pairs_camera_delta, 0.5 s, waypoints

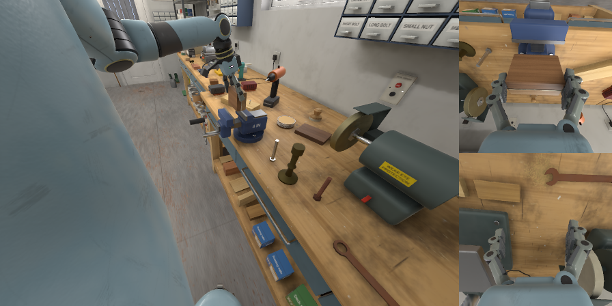R 506 268 140, 0 75 66, -50 -57 65, 104. L 28 -244 648, 28 64 71, -37 -61 70, 95. Camera 467, 0 -75 -66

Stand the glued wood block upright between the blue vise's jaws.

R: position x=+0 y=+0 z=+0 | L: position x=-1 y=+8 z=+7 rotation rx=+0.0 ry=-0.1 rz=+0.5 grip=-10
